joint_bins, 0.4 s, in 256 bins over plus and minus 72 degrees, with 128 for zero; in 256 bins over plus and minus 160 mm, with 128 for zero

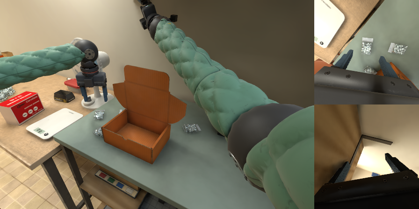R joints 50 -4 -49 67 -59 1 159, 989 326 441, 64 73 24, 46 -12 -88, 105. L joints 21 44 -26 98 47 -98 55, 722 428 100, 0 1 -100, 51 -86 0, 78. Torso joints 901. Base. Camera 307 -102 452, 76 39 -52, 47 -88 3

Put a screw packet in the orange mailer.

133 132 117 128 188 112 89 255 128 128 128 128 128 128 128 181 127 128 128 128
